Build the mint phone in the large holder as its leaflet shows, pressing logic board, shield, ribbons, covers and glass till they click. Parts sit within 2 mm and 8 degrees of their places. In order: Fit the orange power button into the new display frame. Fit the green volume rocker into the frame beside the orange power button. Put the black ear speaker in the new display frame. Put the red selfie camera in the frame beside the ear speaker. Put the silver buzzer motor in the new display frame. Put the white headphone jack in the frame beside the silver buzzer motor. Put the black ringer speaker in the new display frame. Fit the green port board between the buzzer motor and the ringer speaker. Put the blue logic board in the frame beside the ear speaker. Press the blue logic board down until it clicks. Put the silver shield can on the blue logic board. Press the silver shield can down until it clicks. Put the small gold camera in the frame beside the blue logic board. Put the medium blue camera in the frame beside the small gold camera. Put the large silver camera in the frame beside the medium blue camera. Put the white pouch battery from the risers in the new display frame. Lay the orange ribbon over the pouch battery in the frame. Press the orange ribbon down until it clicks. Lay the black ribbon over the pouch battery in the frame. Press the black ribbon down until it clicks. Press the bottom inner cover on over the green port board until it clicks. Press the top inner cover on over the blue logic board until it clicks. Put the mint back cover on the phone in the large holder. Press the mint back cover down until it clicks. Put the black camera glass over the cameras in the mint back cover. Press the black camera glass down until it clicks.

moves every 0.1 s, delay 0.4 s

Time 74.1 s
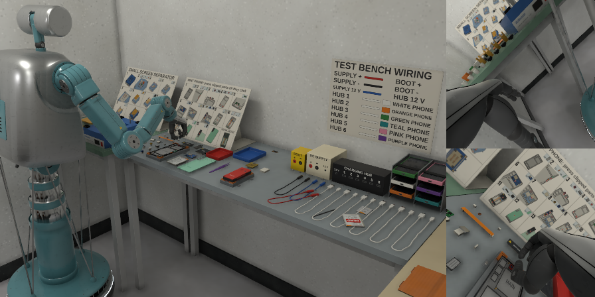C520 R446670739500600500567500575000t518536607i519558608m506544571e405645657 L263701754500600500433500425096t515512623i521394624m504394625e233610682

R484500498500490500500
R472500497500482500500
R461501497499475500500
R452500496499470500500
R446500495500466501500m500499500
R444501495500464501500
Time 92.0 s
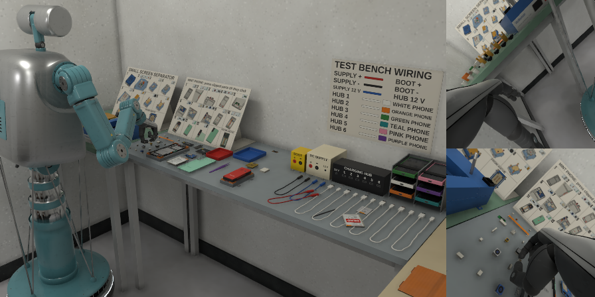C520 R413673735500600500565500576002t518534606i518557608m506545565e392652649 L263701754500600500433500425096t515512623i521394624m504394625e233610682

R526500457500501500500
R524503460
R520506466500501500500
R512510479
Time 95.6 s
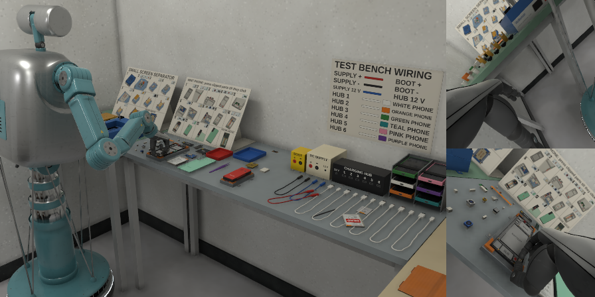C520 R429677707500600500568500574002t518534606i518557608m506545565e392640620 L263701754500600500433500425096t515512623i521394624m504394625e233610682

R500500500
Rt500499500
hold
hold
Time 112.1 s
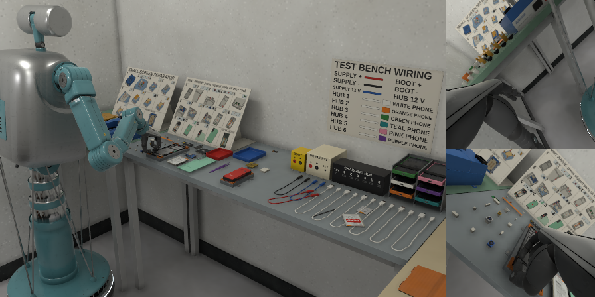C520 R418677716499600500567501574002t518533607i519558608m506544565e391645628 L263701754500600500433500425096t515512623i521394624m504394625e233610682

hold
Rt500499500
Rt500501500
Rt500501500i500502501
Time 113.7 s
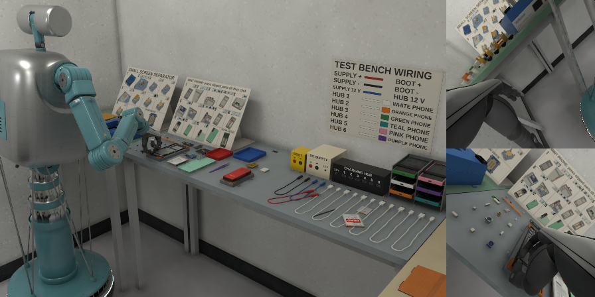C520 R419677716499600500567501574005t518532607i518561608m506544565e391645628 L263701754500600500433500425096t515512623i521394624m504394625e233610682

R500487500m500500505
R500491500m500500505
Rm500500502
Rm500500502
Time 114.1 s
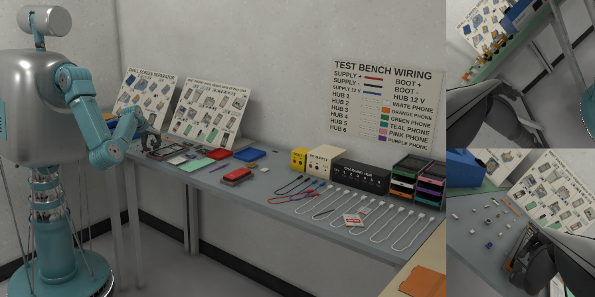C520 R418674716499600500567501574005t518532607i518561608m506544568e392645628 L263701754500600500433500425096t515512623i521394624m504394625e233610682

R500500500
hold
R500500500500499500500
R500500500500495500500
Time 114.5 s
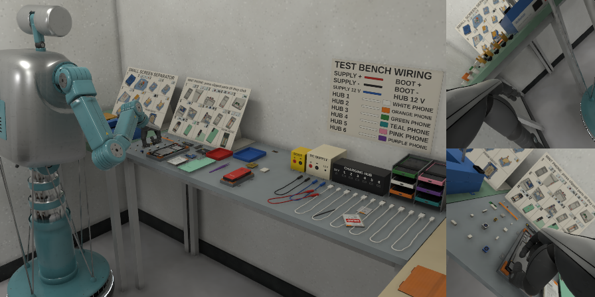C520 R418670716499600500567501574005t518532607i518561607m507543573e394645629 L263701754500600500433500425096t515512623i521394624m504394625e233610682

R500500500500489500500
R500500500500481500500
R500500500500474500500
R500500500500469500500
R500500500501466500500
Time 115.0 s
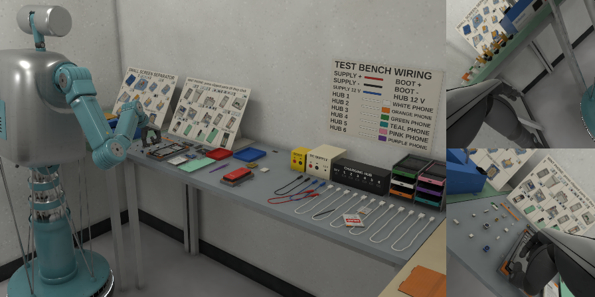C520 R418670716499600500563501578005t518532607i518561607m507543574e395644629 L263701754500600500433500425096t515512623i521394624m504394625e233610682

R500500500501464500500
R500500500500464500500
R500500500500464501500
R500500500500464501500
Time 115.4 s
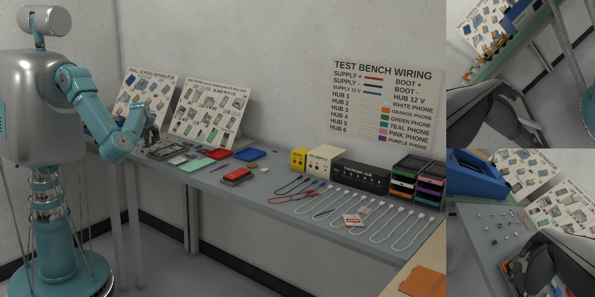C520 R418670716499600499528501596005t518532607i518561607m507543574e403636623 L263701754500600500433500425096t515512623i521394624m504394625e233610682

R500500500501464500500
R499501501501464500500
R499506501500468500500
R499510500500474500500
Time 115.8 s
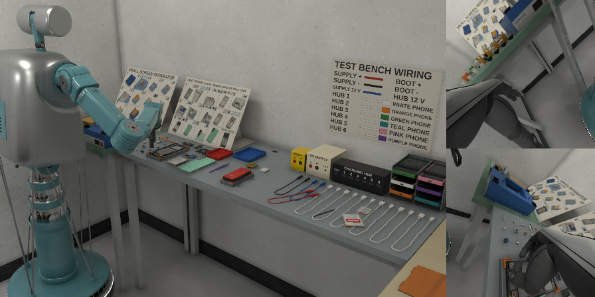C520 R418670716500600499475501597005t518532607i518561607m507543574e413625623 L263701754500600500433500425096t515512623i521394624m504394625e233610682

R500512500500484501500
R500511500500493500500
R500507500
hold
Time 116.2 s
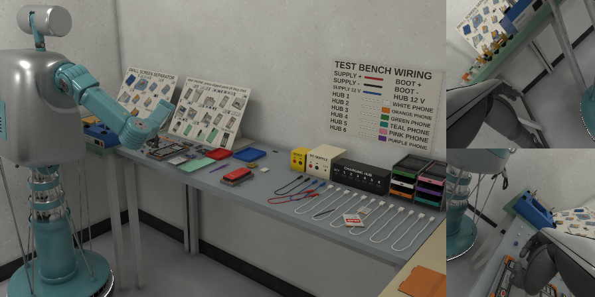C520 R418671716500600500436500577005t518532607i518561607m507543574e419625631 L263701754500600500433500425096t515512623i521394624m504394625e233610682

hold
hold
R500503500
R500505500
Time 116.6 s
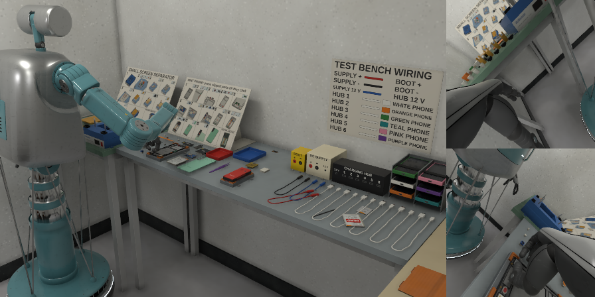C520 R418675716500600500425500567005t518532607i518561607m507543574e419627635 L263701754500600500433500425096t515512623i521394624m504394625e233610682

R500504500
R500503500
hold
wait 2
R500500499
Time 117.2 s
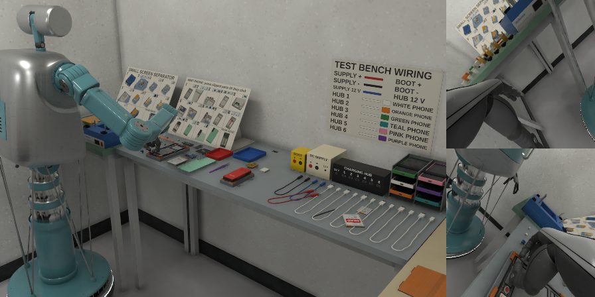C520 R418676716500600500426500567005t518532607i518561607m507543574e418628635 L263701754500600500433500425096t515512623i521394624m504394625e233610682

R501500498
R502500498
R502500499
hold
R501500500
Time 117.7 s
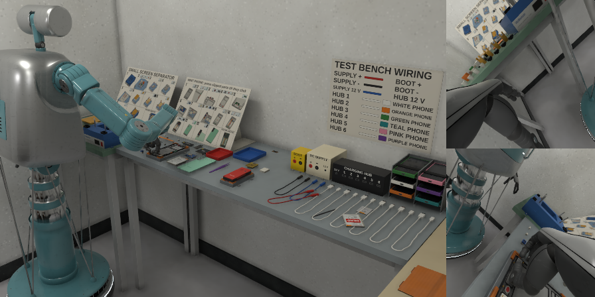C520 R418677716500600500426500567005t518532607i518561607m507543574e418628635 L263701754500600500433500425096t515512623i521394624m504394625e233610682

hold
hold
R500496500
R500492500
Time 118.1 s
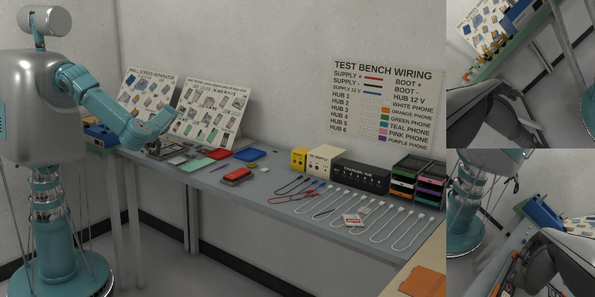C520 R419677716500600500426500567005t518532607i518561607m507543574e418627635 L263701754500600500433500425096t515512623i521394624m504394625e233610682

R500487500
R500485500
R500488500
R500492500
R500495500
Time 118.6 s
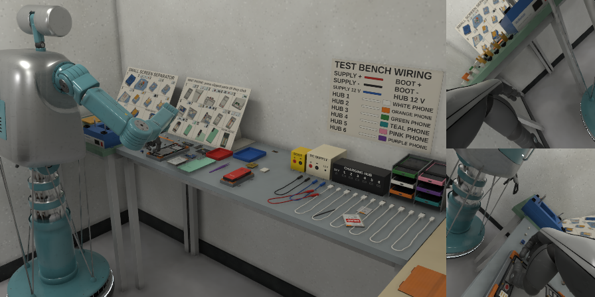C520 R419675716500600500426500567005t518532607i518561607m507543574e419627634 L263701754500600500433500425096t515512623i521394624m504394625e233610682

hold
hold
hold
B501498505
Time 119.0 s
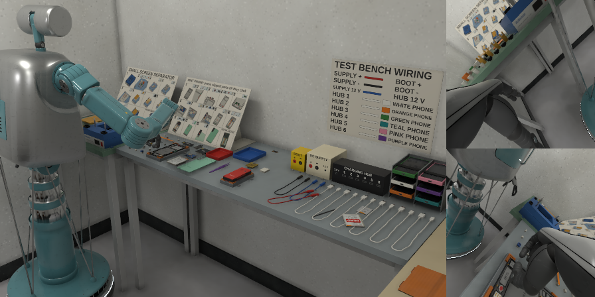C520 R419670716500600500426500567005t518532607i518561607m507543574e420625634 L263701754500600500433500425096t515512623i521394624m504394625e233610682

B502492518
B504485535
B506478550
B508475558
B508474560
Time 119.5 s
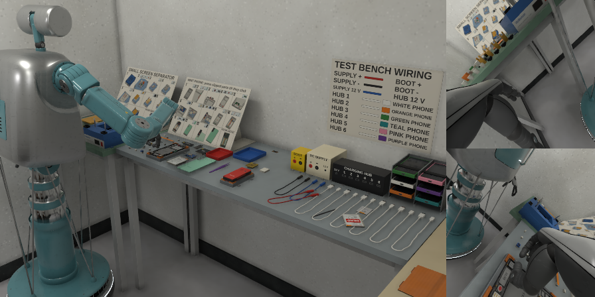C520 R419670716500600500425500567005t518532607i518561607m507543574e421625635 L263701754500600500434500425096t515512623i521394624m504394625e234610682

B507477554
B506482541
B503490523
hold
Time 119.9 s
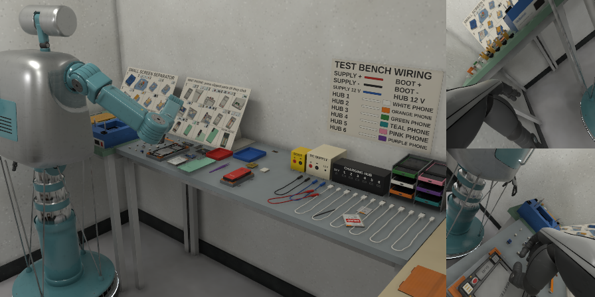C520 R422670727500600500417500555005t518532607i518561607m507543574e435625647 L263701743500600500445500417096t515512623i521394624m504394625e243610668

hold
hold
hold
hold
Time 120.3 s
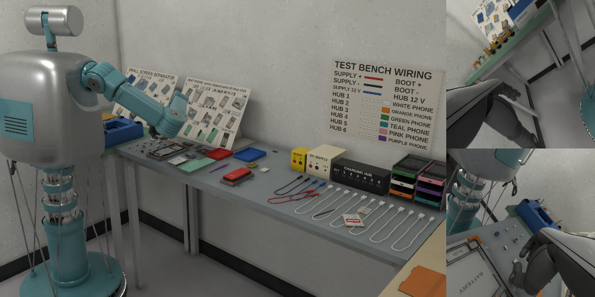C520 R424670739500600500410500544005t518532607i518561607m507543574e447625661 L264701734500600500456500410096t515512623i521394624m504394625e254610657

hold
R497500508498501501500
R495500517496501502500
R491500529494502503500
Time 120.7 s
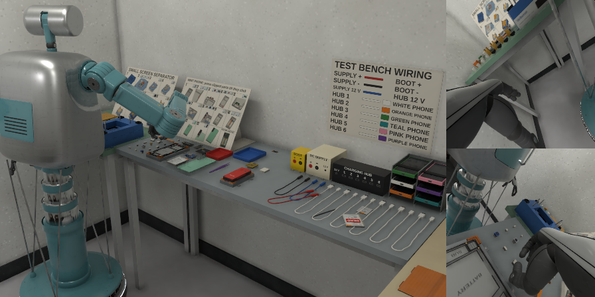C520 R423670738500600500410500545005t518532607i518561607m507543574e446625660 L264701734500600500456500410096t515512623i521394624m504394625e254610657

R488500539491503505500
R486500547489504506500
R485501550489504506500
R486505546490504505500
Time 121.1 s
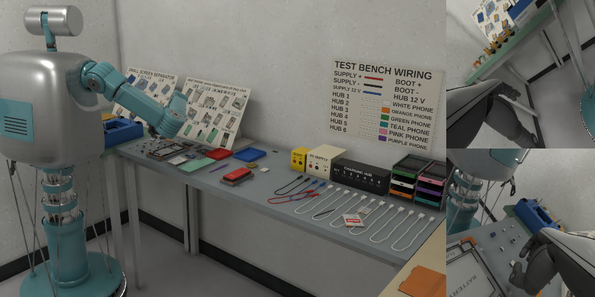C520 R422670742499600497411500545005t518532607i518561607m507543574e446627665 L264701734500600500456500410096t515512623i521394624m504394625e254610657

R489509538492503504500
R493511523496502503500
R497511511499501501500
R499507503
